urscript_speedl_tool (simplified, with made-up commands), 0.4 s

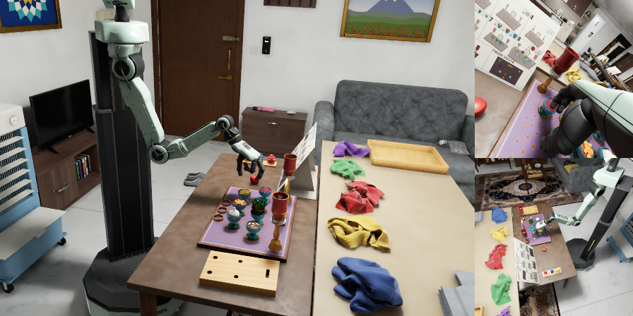R 89 728 1541, 0 100 -1, 92 -1 -40, 65, tips 19 14 149, 31 98 150, 8 98 150, -13 48 80. Base. Camera 1642, 2 39 92, 100 -5 0

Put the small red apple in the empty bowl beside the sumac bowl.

speedl(in_tool([0.235, -0.039, 0.043, 0.01, 0.01, 0.01]), a=5)
rq_move(111)
set_thumb([0.000, 0.000, 0.000])
set_index([0.000, 0.000, 0.000])
set_middle([0.000, 0.000, 0.000])
set_ring([0.000, 0.000, 0.000])
set_base([0.000, 0.000, 0.000])
